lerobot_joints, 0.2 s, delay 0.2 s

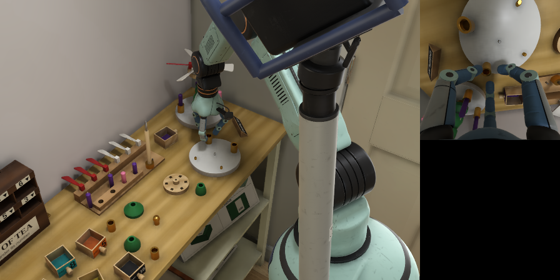R joints 27 38 99 6 37 -78, 440 -239 846, 0 0 -100, 69 72 0, 32, tips 0 -24 146, 21 12 146, -21 12 146. Torso joints 271. Base. Camera -197 725 1815, 41 -63 -65, -83 -55 1
{"j1.pos": 27.2, "j2.pos": 37.7, "j3.pos": 98.9, "j4.pos": 6.2, "j5.pos": 36.6, "j6.pos": -78.3, "grip.pos": 22, "thumb_x.pos": 0.0, "thumb_y.pos": -24.1, "thumb_z.pos": 146.1, "index_x.pos": 20.7, "index_y.pos": 12.1, "index_z.pos": 146.3, "middle_x.pos": -20.5, "middle_y.pos": 11.9, "middle_z.pos": 146.3, "t1.pos": 270.9, "forward.pos": 0.0, "left.pos": 0.0, "turn_left.pos": 0.0}

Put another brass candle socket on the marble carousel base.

{"j1.pos": 20.8, "j2.pos": 29.0, "j3.pos": 103.6, "j4.pos": 4.9, "j5.pos": 40.3, "j6.pos": -79.5, "grip.pos": 23, "thumb_x.pos": 0.0, "thumb_y.pos": -24.4, "thumb_z.pos": 146.1, "index_x.pos": 21.1, "index_y.pos": 12.5, "index_z.pos": 146.3, "middle_x.pos": -20.9, "middle_y.pos": 12.3, "middle_z.pos": 146.3, "t1.pos": 270.9, "forward.pos": -0.1, "left.pos": 0.0, "turn_left.pos": 0.0}
